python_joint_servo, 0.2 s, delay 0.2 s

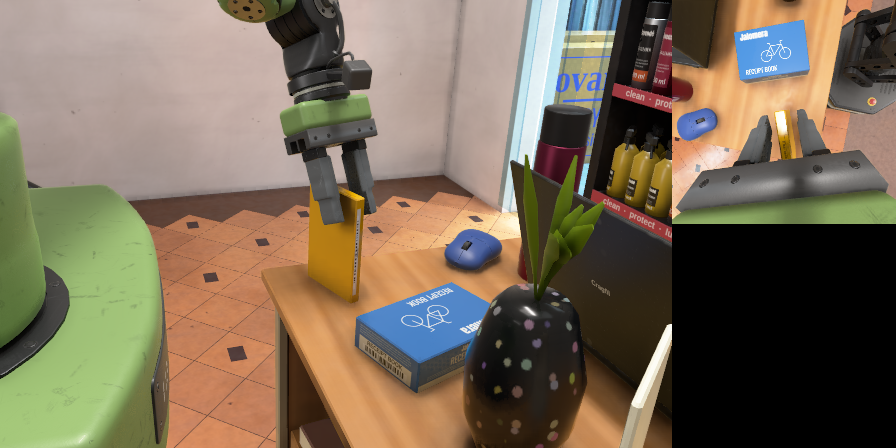R joints -61 72 -4 60 32 61 -79, 355 349 776, 15 -39 -91, -93 -37 0, 37. Torso joints 167. Camera 135 -288 1043, 28 88 -39, 96 -29 3
arm.servo_j([-1.072, 1.248, -0.077, 1.039, 0.556, 1.056, -1.370])
arm.gripper.move(0.037)
torso.move(0.167)

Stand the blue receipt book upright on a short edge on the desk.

arm.servo_j([-1.100, 1.178, -0.113, 1.063, 0.558, 1.101, -1.397])
arm.gripper.move(0.056)
